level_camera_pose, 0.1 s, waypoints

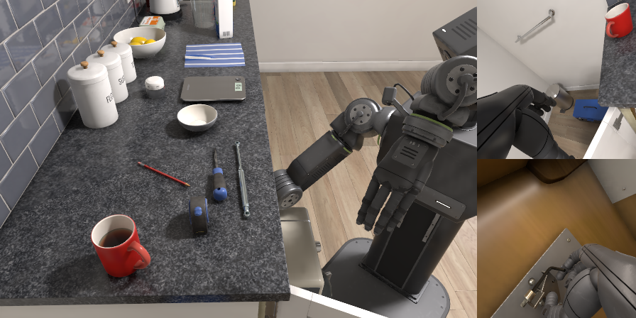R -145 822 432, 43 17 -89, -90 6 -43, 10, tips 14 23 90, 14 56 91, 5 37 62, -8 34 56, -18 33 50. L 222 405 377, 0 100 0, 69 0 72, 81, tips 13 10 103, 18 -89 104, 3 -90 105, -11 -90 102, -24 -88 86. Camera 1133, 0 64 77, 100 0 0
R464705358543517411410506457010t500500500i500500500m500500500r500500500l500500500 L555601344500600500569500572081t500500500i500500500m500500500r500500500l500500500

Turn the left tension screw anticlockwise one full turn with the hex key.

R464704359540518410409503460011m500501500r500501500
